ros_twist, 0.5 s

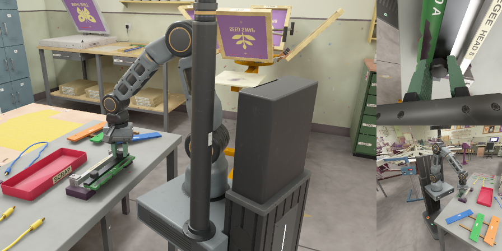R 370 113 73, 0 0 -100, 70 71 0, 26. Base. Camera -509 685 586, 64 -67 -37, -72 -69 1

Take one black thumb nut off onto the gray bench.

twist: {linear: {x: 0.000, y: 0.000, z: 0.003}, angular: {x: 0.02, y: 0.02, z: 2.24}}
gripper: {position: 0.020}
cmd_vel: {linear: {x: 0.000, y: 0.000}, angular: {z: 0.000}}
